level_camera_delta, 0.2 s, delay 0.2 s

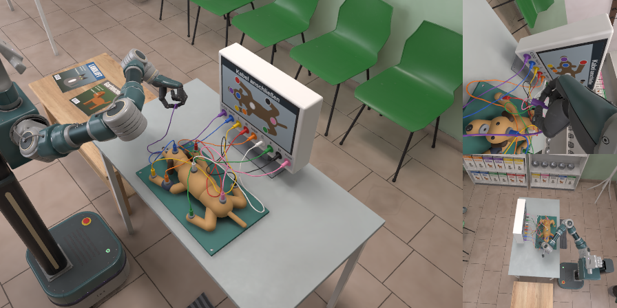R -195 976 1117, 23 82 -52, 92 -1 39, 1, tips 19 35 106, 18 57 108, 7 45 62, -10 43 56, -22 42 51. Base. Camera 1209, 0 74 67, 100 0 0

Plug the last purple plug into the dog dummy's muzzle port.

R468556434476476488499t502515492i503487493m500500500r500500500l501499501 B500500500
